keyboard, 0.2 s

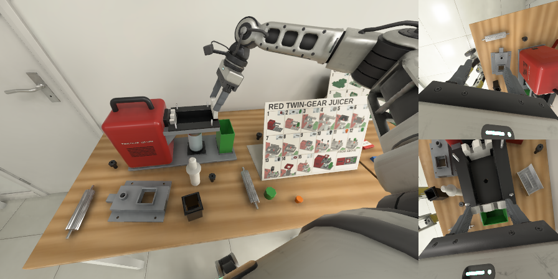R 21 254 446, -40 91 -5, -12 0 99, 73. L -407 154 121, 0 100 0, 31 0 95, 70. Base. Head -22 45. Camera 512, 0 71 71, 100 0 0

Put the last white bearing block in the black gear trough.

R> f4 w1 x10
